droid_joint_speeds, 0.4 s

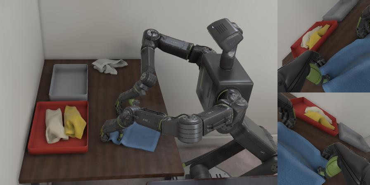R joints 101 27 -109 115 -125 76 -71, 479 -59 816, 1 10 -100, 98 -21 -1, 37, tips 15 20 124, 21 72 125, 4 73 125, -13 71 122, -28 73 110. L joints 104 41 -116 97 81 -39 40, 552 129 817, -6 -9 -99, -91 42 2, 38, tips 15 -20 124, 21 -73 125, 4 -74 125, -13 -71 122, -27 -73 110. Torso joints 286. Base. Camera 633 1393 1935, -12 -82 -56, -99 11 6

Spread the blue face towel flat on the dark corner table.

[0.00, -0.01, 0.00, 0.01, 0.00, 0.01, 0.01, 0.90, 0.002, 0.016, -0.003, 0.000, -0.017, -0.002, 0.000, -0.014, -0.001, 0.000, -0.016, 0.000, 0.000, -0.013, 0.000, 0.00, 0.01, 0.00, 0.01, -0.01, 0.00, 0.01, 0.88, -0.001, -0.018, -0.004, 0.000, 0.014, -0.002, 0.003, 0.011, -0.004, 0.000, 0.012, 0.000, 0.000, 0.013, 0.000, 0.000, 0.000, 0.000, 0.000]
